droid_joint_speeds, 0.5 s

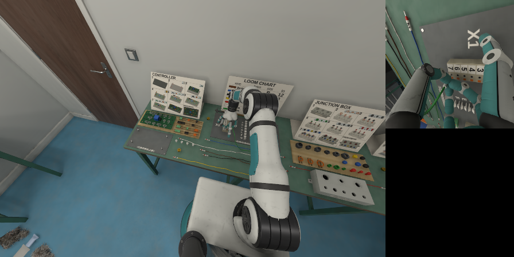R joints -9 69 64 2 68 70, 630 104 900, -35 -2 -94, 45 -88 -15, 1, tips 0 -8 132, 89 -30 145, 4 4 129, -7 8 133, -91 -30 145. Torso joints 827. Base. Camera 12 206 1760, 53 14 -83, 25 -97 0

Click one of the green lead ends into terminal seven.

[0.00, -0.02, 0.02, 0.00, 0.00, 0.00, 1.00, 0.000, 0.000, 0.000, 0.000, 0.000, 0.000, 0.000, 0.000, 0.000, 0.000, 0.000, 0.000, 0.000, 0.000, 0.000, 0.000, 0.000, 0.000, 0.000]
